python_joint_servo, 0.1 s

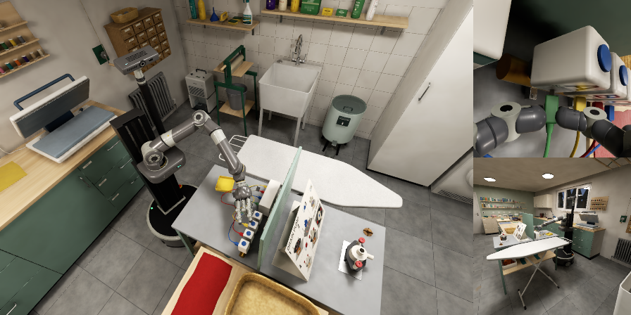R joints -70 65 -68 96 18 21 69, 777 136 957, 70 -42 -57, 22 -63 74, 8, tips 0 -18 157, 30 94 177, 0 13 160, -30 94 177. Torso joints 709. Base. Camera 1153 -302 2134, -47 46 -75, 73 68 -4
arm.servo_j([-1.219, 1.129, -1.194, 1.674, 0.322, 0.366, 1.197])
arm.gripper.move(0.008)
arm.move_thumb(0.000, -0.018, 0.157)
arm.move_index(0.030, 0.094, 0.177)
arm.move_middle(0.000, 0.013, 0.160)
arm.move_ring(-0.030, 0.094, 0.177)
torso.move(0.709)
base.move(0.000, 0.000, 0.000)

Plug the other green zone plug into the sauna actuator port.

arm.servo_j([-1.198, 1.139, -1.187, 1.642, 0.319, 0.378, 1.193])
arm.gripper.move(0.000)
arm.move_thumb(0.000, -0.004, 0.149)
arm.move_middle(0.000, -0.010, 0.146)
